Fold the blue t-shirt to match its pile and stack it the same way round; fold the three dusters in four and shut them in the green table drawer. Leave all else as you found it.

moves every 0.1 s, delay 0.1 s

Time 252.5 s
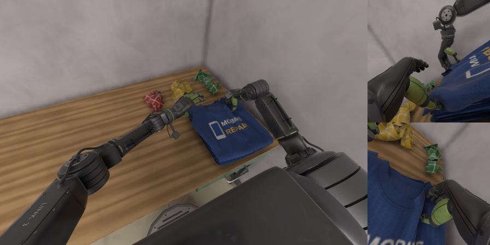C553 R564638381500600500482500598040t515520625i521574625m504575625r488575621l472577609e596606289 L520626369563562547451579463096t516508623i521395624m504393625r487393622l472396602e439592278 E475552

hold
hold
Rt500499500
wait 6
Lt499498501i500501501m500502501r500501500l500501500
R500498499 L498498498t499483502i500517501m500513500r500512500l500509505
R500497499t501499500 L496498497t499485501i500516501
R499495499 L493497495t500489500i500512500m500511500r500511500
R499493498 L491496494t500492499i500511500m500512500r500512500l501509503
R500492498 L489496493t500488499i500512500m500512500r500512500l501511503
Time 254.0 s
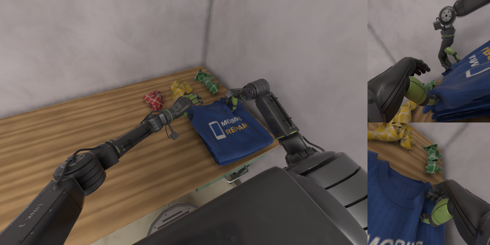C553 R563637381500600500482500598041t515519624i521574625m504575625r488575621l472577609e596606289 L518625368563562547451579463069t515493625i521411625m504408625r487407622l472405607e436592277 E475552

R500491498 L487495492t500493500i500512500m500512500r500512500l500511502
R499489498t499501500 L486495491t500496500i500505500m500511500r500511500l500512500
R499487498 L485494490500499501500t500498500i500504500m500505500r500505500l500504500
R499485497501500500500 L482494488499497502500t500497500i500502500m500504500r500505500l500503500
R497483497502500500500 L480493487498496502500t500497500l500502500
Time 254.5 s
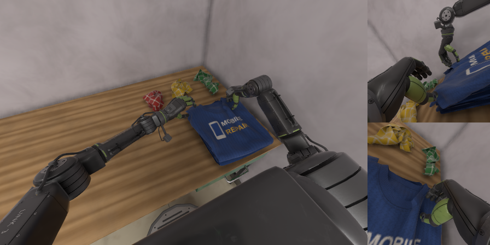C553 R564632381500600500482500598040t515519624i521574625m504575625r488575621l472577609e597605290 L510624364561563548450578462044t515484624i521425625m504424625r487423622l472420609e427592274 E475552

R496482496 L479494486498495503500i500502500r500502500
R496482495501500500500 L479493485497495503500t501492499i500505499m500503499
R496482495 L478493485496495503500t500499500i500499500m501500500
R495482495501500500500 L477492485496494504500i500498500
R495482495 L477492484497494504500m500499500
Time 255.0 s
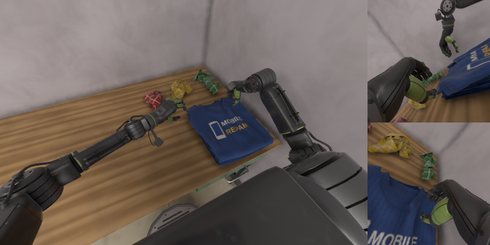C553 R562623379500600502483498598040t515520624i521574625m504575625r488575621l472577609e599603292 L499621357553569550450572453037t515478624i521427625m504426625r487425622l472423609e412592267 E475552

R494483495 L477492484496493504500
R493484494 L477493483495493504500
R491485493 L477493483495493504500
R490485492500499500500 L477493482495492505500
R489485492 L476492481494491505500
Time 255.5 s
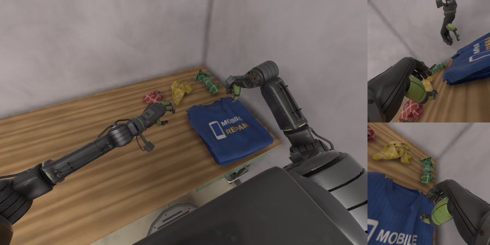C553 R558615377500600503482497598040t515520624i521574625m504575625r488575621l472577609e599601294 L486618349540577550452564440040t515480624i521426625m504426625r487425622l472423609e399589259 E475552

R488485491500499500500 L476491480493490505500
R487485490500499500500 L476491480493490505500
R486485489500498500500 L475492479492490505500
R484485488499498500500 L474492479491489504500
R483485488 L474491478491488504500
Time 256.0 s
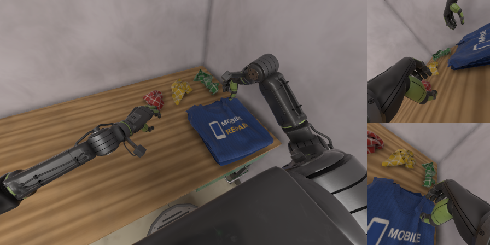C553 R551608372500600503480497598040t515520624i521574625m504575625r488575621l472577609e598599297 L472614338524586545459551424040t515480624i521426625m504426625r487425622l472423609e390584251 E475552

R483485488499499500500 L474491478490487504500e487483492
R482486487499498500500 L474491477489487504500
R480486486499498500500 L473491477488487504500
R479486486499498500500 L472491476488486503500
R479486486499497500500e494492513 L472492476488486503500
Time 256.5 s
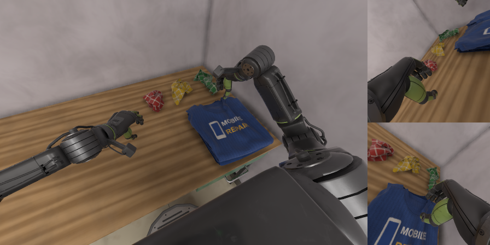C553 R542600366500600501477499597040t515520624i521574625m504575625r488575621l472577609e595597303 L457610326508595530477531408040t515480624i521426625m504426625r487425622l472423609e383576246 E475552

R483489488e501486511 L477493480490488502500
R488492491499499500500e505485508 L484494485492491501500
R494495494e502490505 L492496492
L497498497
hold
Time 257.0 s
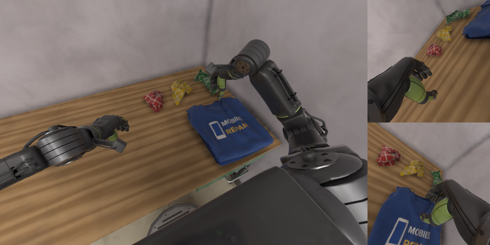C553 R535596362500600500474500597040t515520624i521574625m504575625r488575621l472577609e595592308 L448608318502598518492518402040t515480624i521426625m504426625r487425622l472423609e380570242 E475552

hold
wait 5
R492502505500501499500t500504500i500499500m500499500r500496500l500496500
R482505513500502500500t501514497i500493499m500496499
R472508521500504500500t501505499i500498500m500498500
R466511526500505500500t501514497i500492499m500495499
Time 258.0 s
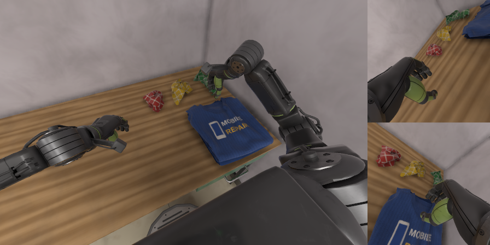C552 R531598365500600499475501597033t515525624i521572625m504573625r488572621l472574609e591593311 L448608318502598518491518402040t515480624i521426625m504426625r487425622l472423609e380570242 E475552

R465513528501506500500t500499501i500499500m500499500
R466514528501506501500t500507498i500495499m500497499
R469515526501506501500t499491502i500503501m500500501
R472515525501506500500
R474516524501506500500 L500499499
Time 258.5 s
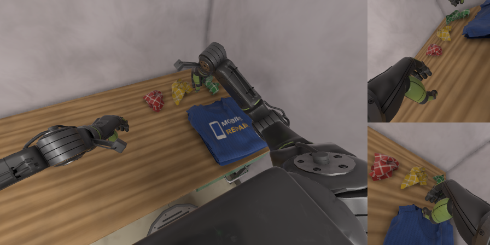C553 R514605379500600499485501599021t516532622i521567625m504569625r488571621l472573609e573595319 L448608318502598518491518402040t515480624i521426625m504426625r487425622l472423609e380570242 E475552

R476517523501506501500
R479519523501506501500
R482519523501506500500t500499500
R483521523500507500500
R484522523500508501500
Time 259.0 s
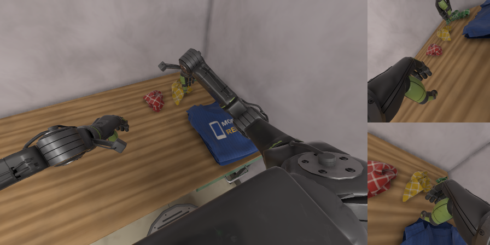C553 R501616392501600499496501600031t515524624i521570626m504570626r488571621l472573609e558595323 L448608318502598518491518402040t515480624i521426625m504426625r487425622l472423609e380570242 E475552

R486523520501508501500
R489523516501507501500
R494523510
R498521504501502500500
R500520500
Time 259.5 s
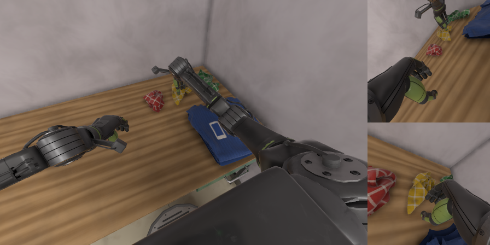C553 R494628402500600499508501600032t515524624i521570626m504570626r488571621l472573609e546595323 L448608318502598518491518402040t515480624i521426625m504426625r487425622l472423609e380570242 E475552

R500518499
R501515499
R501510499
R501504499
hold
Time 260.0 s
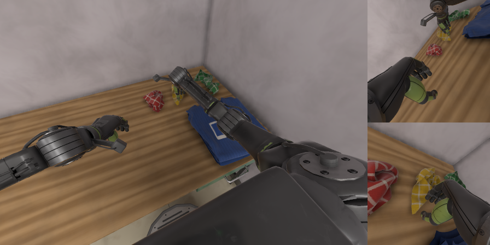C553 R494637402501600500509500600032t515524624i521570626m504570626r488571621l472573609e545597322 L448608318502598518491518402040t515480624i521426625m504426625r487425622l472423609e380570242 E475552

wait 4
R501499500
hold
hold
hold
R499505500500499500500
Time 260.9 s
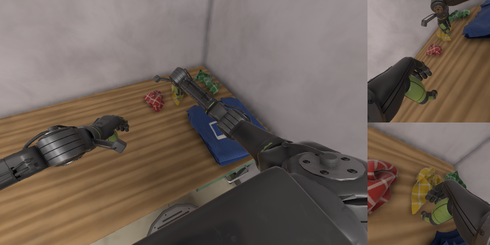C553 R494638402501600500509500600032t515524624i521570626m504570626r488571621l472573609e545598321 L448608318502598518491518402040t515480624i521426625m504426625r487425622l472423609e380570242 E475552

R497512500500498500500
R497517500500497500500
R498517500
R499515499
R500511499
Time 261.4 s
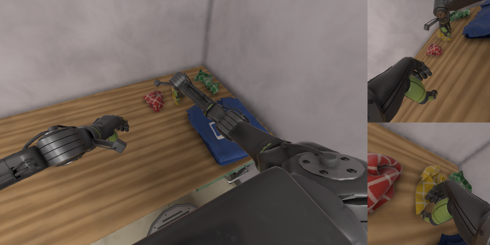C553 R493645403501600500505500600032t515524624i521570626m504570626r488571621l472573609e544599321 L448608318502598518491518402040t515480624i521426625m504426625r487425622l472423609e380570242 E475552

R501506499
R501502499
hold
hold
hold
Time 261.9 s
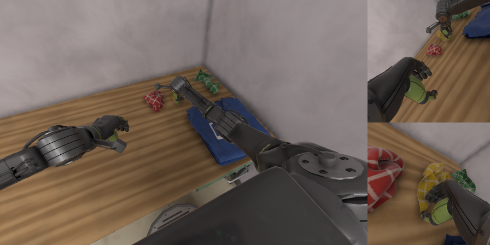C553 R493648403501600500505500600032t515524624i521570626m504570626r488571621l472573609e543599320 L448608318502598518491518402040t515480624i521426625m504426625r487425622l472423609e380570242 E475552

R500500500
R500502500
R500503499
R501503498
R501502499
R501503499i500501500
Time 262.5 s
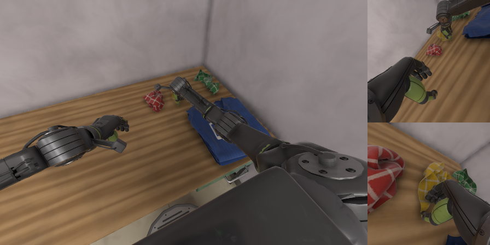C553 R493649403501600500505500600032t515524624i521570625m504570626r488571621l472573609e543600320 L448608318502598518491518402040t515480624i521426625m504426625r487425622l472423609e380570242 E475552

Rm500501500
hold
Rm500501500
hold
Rm500501500
Ri501502500
hold
Rt501499500
Ri500502501
Rt500505500i500497500m500496500r500496500l500495500
Rt500504500
Rt500504500i500496500m500495500r500496500l501495500
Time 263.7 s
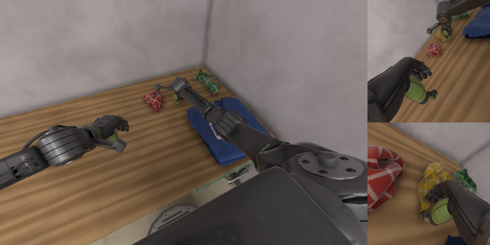C552 R493650403501600500505500600031t515524624i521569625m504570625r488570621l472572609e543599320 L448608318502598518491518402040t515480624i521426625m504426625r487425622l472423609e380570242 E475552

Rt500505500i500496500m500495500r500496500l501495500
Rm500495500r500496500l500495500
R501502498t500505500i500496500m500495500r500496500l500495500
Rt500505500i500496500m500495500r500496500l500495500
Rt500505500m500495500r500496500l500495500
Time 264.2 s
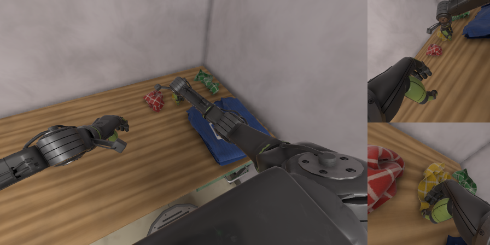C552 R493650403500600500505500600019t515529625i521564625m504562625r488563621l472563609e543599320 L448608318502598518491518402040t515480624i521426625m504426625r487425622l472423609e380570242 E475552

Rt500505500i500496500m500495500r500496500l500495500
Rt500506500i500496501m500495500r500496500l500495500
Rt500507500m500495500r500496500l500495500
Rt500507500i500495500m500495500r500496500l500495500
R501503498t500506500i500493500m500494500r500496500l500495500
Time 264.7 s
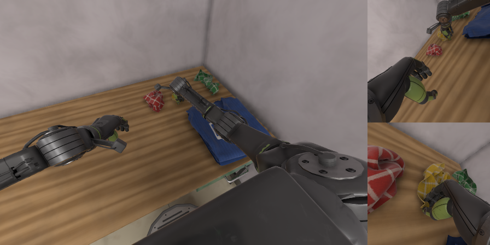C553 R493649403500600500505500600005t515537625i521559626m504555626r488557621l472555609e543599320 L448608318502598518491518402040t515480624i521426625m504426625r487425622l472423609e380570242 E475552

Rt500508499i500493499m500494499r500496500l500495500
Ri500492499m500493499r500496500
Rt501512496i499492498m500496498r500494500
Rt503529488i498484493m501491495
Rt506544478i497476489m502487493
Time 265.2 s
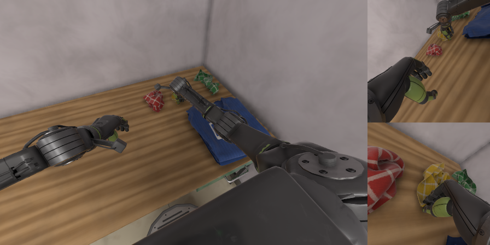C552 R493649403500600500505499600001t514537626i521554627m503551627r488550622l472549609e543599320 L448608318502598518491518402040t515480624i521426625m504426625r487425622l472423609e380570242 E475552

R501503497t507548474i498474487m502485492
hold
R501503498
hold
hold
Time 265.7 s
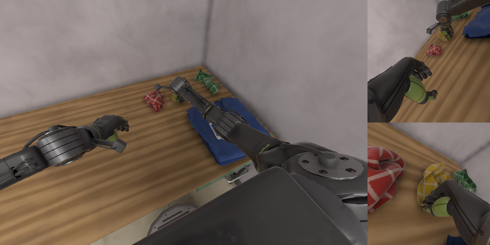C552 R493649403501600500505500600000t515540626i521554627m501552627r488547621l472549609e543599320 L448608318502598518491518402040t515480624i521426625m504426625r487425622l472423609e380570242 E475552

hold
hold
hold
hold
R501502498
hold
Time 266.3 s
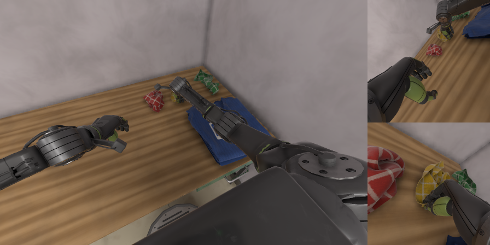C552 R493649403500600500505500600000t513545624i522555627m503544623r488547621l472549609e543599320 L448608318502598518491518402040t515480624i521426625m504426625r487425622l472423609e380570242 E475552

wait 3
R501499499
R502496499
R502489499
R502482500
R502477500500499501500m502493496
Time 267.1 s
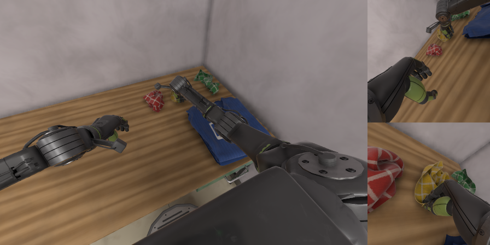C553 R493648403501600500506500600000t513546624i522555627m503544623r488547621l472549609e543599320 L448608318502598518491518402040t515480624i521426625m504426625r487425622l472423609e380570242 E475552

R503476500
R503474501500499500500
R503471501501499500500
R504467502503498500500
R505464502504497500500
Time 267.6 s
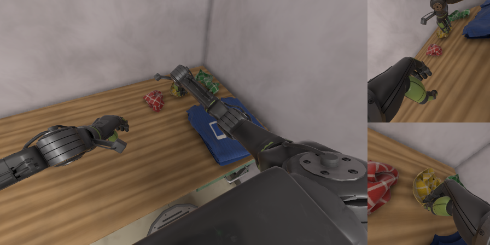C553 R494635404500600500504500600000t514546624i522555627m504544623r488547621l472549609e546596322 L448608318502598518491518402040t515480624i521426625m504426625r487425622l472423609e380570242 E475552

R504461502505497500500
R504460502506496500500
R504458502507496500500
R505458502507496500500
R504458501507495500500e509487507
